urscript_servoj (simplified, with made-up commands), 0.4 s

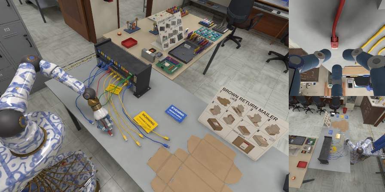R joints -55 81 -65 124 64 31 -11, 409 -160 48, -4 -64 -77, 84 -44 32, 22, tips 0 -20 147, 16 10 147, -16 10 146. Torso joints 589. Base. Camera 166 -582 944, 52 38 -77, 67 -74 8
servoj([-0.9592, 1.4133, -1.1283, 2.1587, 1.1156, 0.5407, -0.1866])
rq_move(215)
set_thumb([0.000, -0.020, 0.147])
set_index([0.016, 0.010, 0.147])
set_middle([-0.016, 0.010, 0.146])
set_torso([0.589])
set_base([0.000, 0.000, 0.0000])

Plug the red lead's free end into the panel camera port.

servoj([-0.8991, 1.4361, -1.0746, 2.1478, 1.1971, 0.4869, -0.2475])
set_index([0.017, 0.010, 0.146])
set_torso([0.587])
set_base([0.000, 0.000, 0.0001])
